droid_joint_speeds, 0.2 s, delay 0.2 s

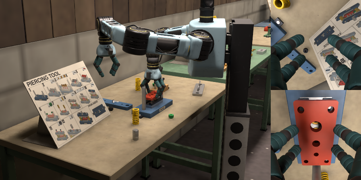R joints 76 33 -95 128 -107 87 116, 307 -56 88, 0 0 -100, -94 34 0, 50, tips 19 -33 130, 19 33 131, -19 33 131, -19 -33 131. L joints 102 41 -92 97 -80 95 87, 484 158 245, -1 0 -100, 86 51 -1, 34, tips 19 25 131, 19 -25 131, -19 -25 131, -19 25 131. Torso joints 742. Base. Camera 12 1694 665, 21 -93 -30, -98 -21 -1

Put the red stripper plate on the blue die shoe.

[-0.09, -0.01, -0.10, -0.07, -0.15, -0.09, -0.03, 0.69, 0.000, -0.024, 0.009, 0.000, 0.035, 0.015, 0.000, 0.031, 0.010, 0.000, -0.030, 0.010, 0.00, 0.00, 0.00, 0.00, 0.00, 0.00, 0.00, 0.69, 0.000, 0.000, 0.000, 0.000, 0.000, 0.000, 0.000, 0.000, 0.000, 0.000, 0.000, 0.000, 0.000, 0.000, 0.000, 0.00]
